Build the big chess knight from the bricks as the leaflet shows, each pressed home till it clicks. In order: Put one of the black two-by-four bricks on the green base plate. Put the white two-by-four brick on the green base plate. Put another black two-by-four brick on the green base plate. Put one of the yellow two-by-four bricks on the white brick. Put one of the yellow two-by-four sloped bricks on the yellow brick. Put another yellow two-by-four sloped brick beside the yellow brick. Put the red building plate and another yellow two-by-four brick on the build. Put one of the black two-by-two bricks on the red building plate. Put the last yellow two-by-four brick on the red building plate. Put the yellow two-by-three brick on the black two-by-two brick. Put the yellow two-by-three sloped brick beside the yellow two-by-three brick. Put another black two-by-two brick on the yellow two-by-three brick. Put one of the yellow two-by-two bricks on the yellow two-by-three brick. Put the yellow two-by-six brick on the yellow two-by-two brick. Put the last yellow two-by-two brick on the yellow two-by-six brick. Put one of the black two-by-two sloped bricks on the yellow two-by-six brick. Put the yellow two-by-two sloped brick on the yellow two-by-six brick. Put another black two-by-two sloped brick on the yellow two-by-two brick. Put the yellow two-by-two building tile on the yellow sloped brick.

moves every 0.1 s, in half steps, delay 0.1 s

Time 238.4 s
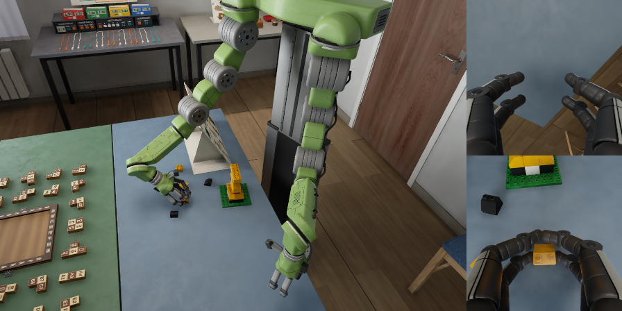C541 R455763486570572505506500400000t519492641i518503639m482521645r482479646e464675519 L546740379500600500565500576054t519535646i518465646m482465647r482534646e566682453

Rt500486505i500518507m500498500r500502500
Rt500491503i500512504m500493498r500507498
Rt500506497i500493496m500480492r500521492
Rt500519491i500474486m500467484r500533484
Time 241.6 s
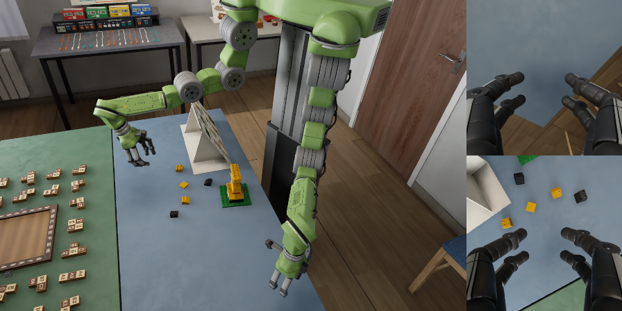C541 R411717502538593502472514405045t519470647i518531647m482531646r482469647e459652529 L546740379500600500565500576054t519535646i518465646m482465647r482534646e566681453

R417430559506524525500
R418432561506522525500
R421434564506522525500
R425438568504524527500
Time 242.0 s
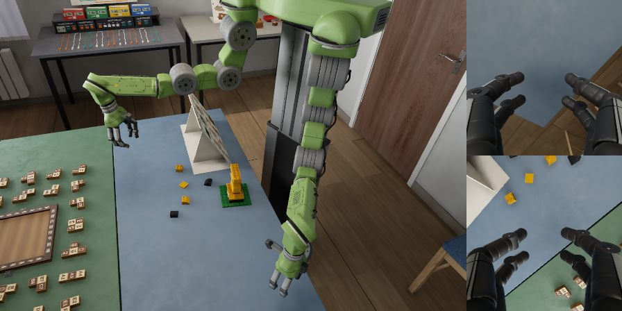C541 R393703514521598501455511411045t519470647i518531647m482531646r482469647e454647534 L546740379500600500565500576054t519535646i518465646m482465647r482534646e566681453

R428442569502522526500
R436450565501520523500
R451464553501516517500e483488520
R466478539500512513500
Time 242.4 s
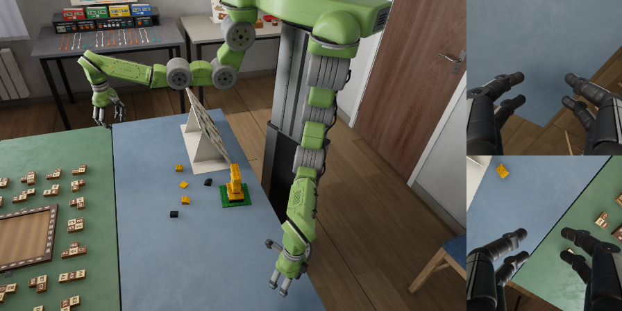C541 R378692528504600500440503420045t519470647i518531647m482531646r482469647e450645539 L546740379500600500565500576054t519535646i518465646m482465647r482534646e566681453

R485490520
R497496508501502504500
hold
hold
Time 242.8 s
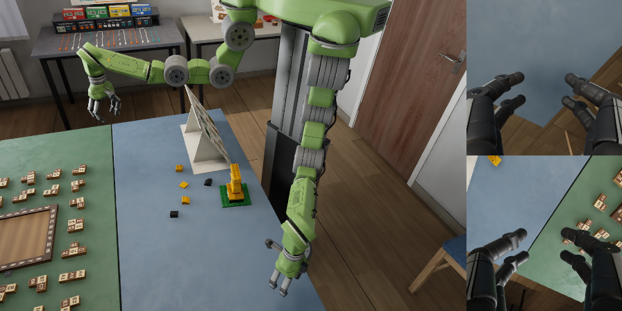C541 R375690532500600500437500422045t519470647i518531647m482531646r482469647e449645541 L545740379500600500565500576054t519535646i518465646m482465647r482534646e566681453

R503496499500500500500
hold
B500501498
B500502490
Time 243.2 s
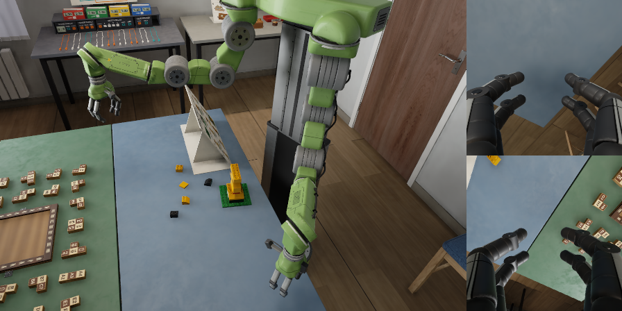C541 R375690531500600500437500422045t519470647i518531647m482531646r482469647e449645540 L546740379500600500565500576054t519535646i518465646m482465647r482534646e566681453

B499503479
R504498501 B498504467
B497506456
B496507445
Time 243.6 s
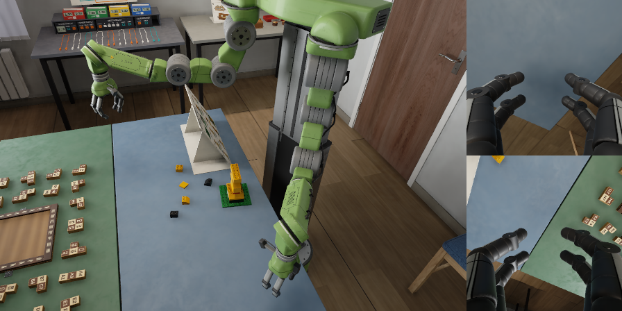C541 R377690543500600500432500427045t519470647i518531647m482531646r482469647e453645549 L537740379500600500570500571054t519535646i518465646m482465647r482534646e562681452

B496508437
B495509430
B495510424
B495511420
